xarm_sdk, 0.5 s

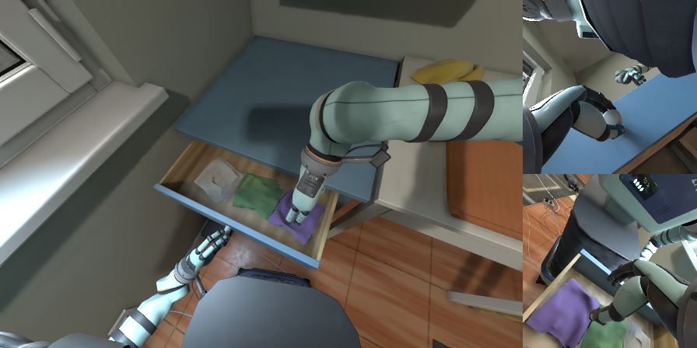R 382 -42 778, 10 -5 -99, -89 45 -11, 57, tips 13 5 104, 18 74 105, 3 74 105. L 303 147 662, 76 -64 -14, -11 8 -99, 26, tips 14 -22 105, 19 -59 105, 3 -63 105. Base. Head 9 41. Camera 259 13 1149, 45 11 -89, 14 -99 -6
right.set_servo_cartesian([381.7, -41.8, 778.5, -173.9, 0.1, -116.6])
right.set_gripper_position(597)
right.move_thumb(12.9, 4.7, 104.3)
right.move_index(17.7, 74.1, 105.3)
right.move_middle(3.4, 73.8, 105.3)
left.set_servo_cartesian([302.7, 146.9, 662.1, -97.8, -0.3, -130.1])
left.set_gripper_position(279)
left.move_thumb(13.5, -22.0, 104.6)
left.move_index(18.6, -59.4, 105.3)
left.move_middle(3.5, -62.6, 104.9)
base.move(0.0, 0.0, 0.0)
head.move(8.7, 41.3)

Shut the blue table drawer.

right.set_servo_cartesian([402.1, -73.1, 833.4, -177.1, 0.2, -134.0])
right.move_thumb(12.9, 4.4, 104.3)
right.move_index(17.7, 74.2, 105.3)
right.move_middle(3.4, 74.0, 105.4)
left.set_servo_cartesian([302.7, 147.8, 661.8, -97.9, -0.3, -130.1])
left.set_gripper_position(122)
left.move_thumb(14.4, -43.0, 97.6)
left.move_index(16.7, -44.6, 100.5)
left.move_middle(4.4, -55.6, 103.3)
base.move(-0.1, 0.0, 0.0)
